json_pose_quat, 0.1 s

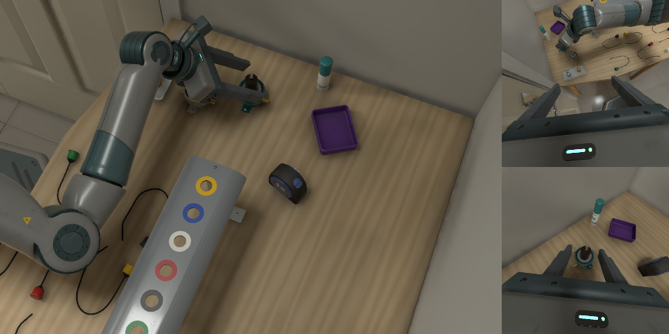R 721 -305 70, 69 -11 -72, -16 -99 0, 66. L 459 -46 293, 24 -54 -81, -90 -43 2, 128. Camera 384 -960 1260, 19 37 -91, 88 -47 -1
{"right": {"position": [0.721, -0.305, 0.070], "rotation": [0.032, 0.924, -0.072, 0.374], "gripper": 0.066}, "left": {"position": [0.459, -0.046, 0.293], "rotation": [0.171, 0.806, -0.504, 0.258], "gripper": 0.128}}

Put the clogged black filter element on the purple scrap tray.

{"right": {"position": [0.729, -0.306, 0.062], "rotation": [0.030, 0.924, -0.072, 0.375]}, "left": {"rotation": [0.171, 0.806, -0.504, 0.259]}}
